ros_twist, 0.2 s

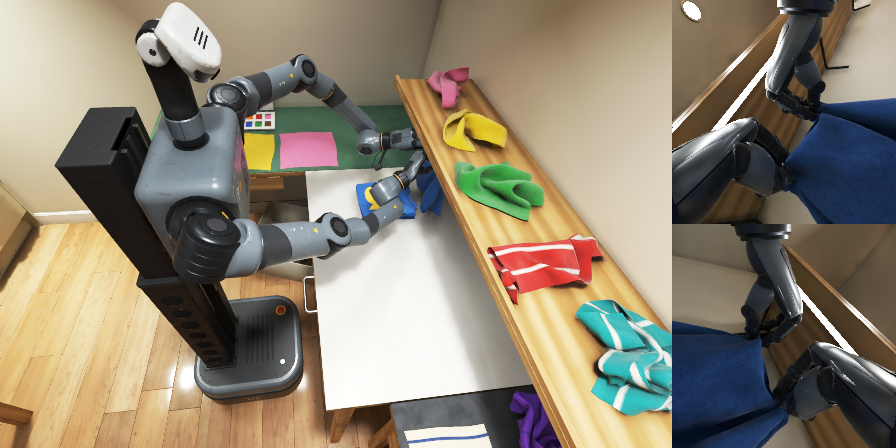R 733 210 1032, 98 -1 -18, 15 58 80, 0, tips 13 43 122, 24 49 124, 6 54 126, -13 47 121. L 733 316 1032, 98 0 -18, -15 58 -80, 1, tips 19 -41 123, 25 -59 126, 6 -57 126, -13 -48 121. Base. Camera 240 -573 1721, 13 63 -77, 99 -14 5

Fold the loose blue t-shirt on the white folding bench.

right_twist: {linear: {x: -0.007, y: 0.001, z: -0.006}, angular: {x: 0.00, y: 0.02, z: 0.00}}
right_gripper: {position: 0.000}
right_thumb: {thumb_x: 0.000, thumb_y: 0.000, thumb_z: 0.000}
right_index: {index_x: 0.000, index_y: 0.000, index_z: 0.000}
right_middle: {middle_x: 0.000, middle_y: 0.000, middle_z: 0.000}
right_ring: {ring_x: 0.000, ring_y: 0.000, ring_z: 0.000}
left_twist: {linear: {x: -0.007, y: 0.000, z: -0.009}, angular: {x: 0.00, y: 0.02, z: -0.02}}
left_gripper: {position: 0.000}
left_thumb: {thumb_x: 0.000, thumb_y: 0.000, thumb_z: 0.000}
left_index: {index_x: 0.000, index_y: 0.000, index_z: 0.000}
left_middle: {middle_x: 0.000, middle_y: 0.000, middle_z: 0.000}
left_ring: {ring_x: 0.000, ring_y: 0.000, ring_z: 0.000}
cmd_vel: {linear: {x: 0.000, y: 0.000}, angular: {z: 0.00}}
